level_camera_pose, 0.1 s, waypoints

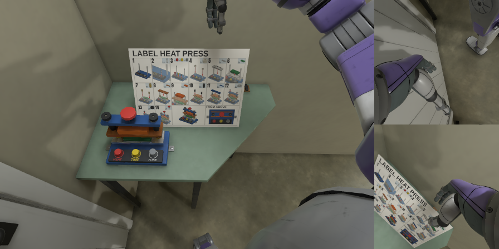R 85 245 523, 5 98 -20, -22 21 95, 46, tips 15 16 124, 21 77 125, 4 77 125, -12 78 121. L -272 913 -271, 11 76 -64, 39 -62 -68, 96, tips 15 12 123, 21 -106 124, 4 -106 125, -13 -107 122. Base. Head -25 55. Camera 1401, 0 82 57, 100 0 0
R521561381505598480478521595046t500500500i500500500m500500500r500500500 L432728182511576436539438432096t500500500i500500500m500500500r500500500 B500500500 E500500

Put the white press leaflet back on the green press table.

R531559373504599485475515595046t500499500 L432728182510576436539438432096 B500500501 E501500
